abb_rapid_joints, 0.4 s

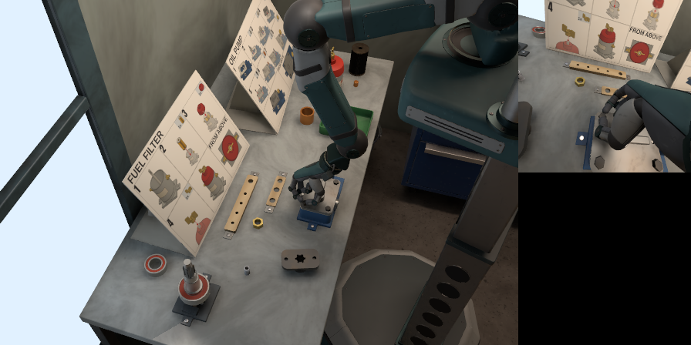R joints -30 94 112 -56 45, 319 192 57, -19 38 -91, 97 -8 -23, 2, tips 16 34 107, 19 59 108, 7 44 63. Torso joints 982. Camera -69 938 1207, 37 -52 -77, -83 -56 -2
MoveAbsJ [-30.5,94.2,111.7,-56.0,44.5], vmax, fine, tool0;
g_MoveTo 2.1;
Set_thumb [16.0,34.4,107.1];
Set_index [18.6,58.8,108.0];
Set_middle [6.7,44.3,63.0];
Set_torso [981.6];

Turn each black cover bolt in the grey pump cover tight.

MoveAbsJ [-30.5,98.2,111.1,-64.5,56.9], vmax, fine, tool0;
g_MoveTo 0.0;
Set_thumb [20.5,54.6,92.9];
Set_index [22.8,37.7,93.9];
Set_middle [6.7,44.4,63.0];
